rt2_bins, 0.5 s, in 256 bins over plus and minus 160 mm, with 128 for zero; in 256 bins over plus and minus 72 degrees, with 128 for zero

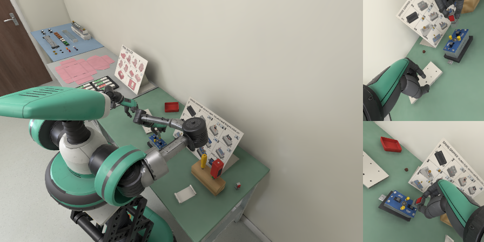R 406 10 173, -1 0 -100, 96 -26 -1, 4, tips 17 33 124, 16 59 125, 6 45 63, -10 43 56, -22 42 51. L 436 248 158, 0 1 -100, -73 69 0, 9, tips 14 -29 124, 15 -64 125, 6 -44 74, -10 -40 66, -22 -39 60. Base. Camera -163 -559 1036, 58 42 -70, 57 -82 -1

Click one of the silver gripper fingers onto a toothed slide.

0 128 128 107 128 128 128 255 128 128 128 128 128 128 128 128 128 128 128 128 128 128 128 128 128 128 128 128 128 231 128 128 128 128 128 128 128 128 128 128 128 128 128 128 128 128 128 128
